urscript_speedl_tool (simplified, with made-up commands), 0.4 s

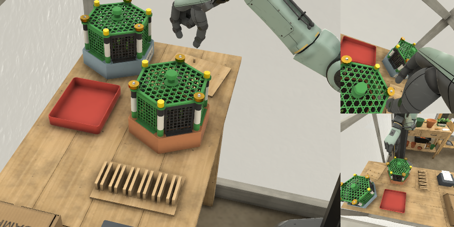R 68 754 1156, -1 100 1, -74 -1 68, 24, tips 19 26 148, 20 86 150, 8 53 90, -13 48 80. Camera 1038, 2 67 75, 100 -3 0

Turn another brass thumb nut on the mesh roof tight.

speedl(in_tool([-0.070, 0.101, 0.142, 0.00, 0.03, -0.80]), a=5)
rq_move(203)
set_thumb([0.000, 0.000, 0.000])
set_index([0.000, 0.000, 0.000])
set_middle([0.000, 0.000, 0.000])
set_ring([0.000, 0.000, 0.000])
